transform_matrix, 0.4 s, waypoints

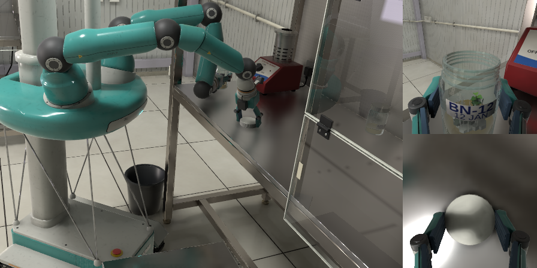R 587 187 773, 7 39 -92, 98 -17 0, 64. L 365 521 813, 0 100 0, 100 0 0, 66. Camera 911 -1287 1414, -29 86 -43, 93 36 9
right matrix: 0.161 0.985 0.068 0.587 0.906 -0.175 0.385 0.187 0.391 0.000 -0.920 0.773; gripper: 0.064
left matrix: 0.000 1.000 -0.001 0.365 -0.002 0.001 1.000 0.521 1.000 0.000 0.002 0.813; gripper: 0.066

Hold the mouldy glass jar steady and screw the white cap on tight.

right matrix: 0.162 0.984 0.070 0.587 0.900 -0.176 0.399 0.186 0.405 -0.001 -0.914 0.778; gripper: 0.060
left matrix: -0.002 1.000 0.001 0.372 -0.002 -0.001 1.000 0.513 1.000 0.002 0.002 0.822; gripper: 0.045
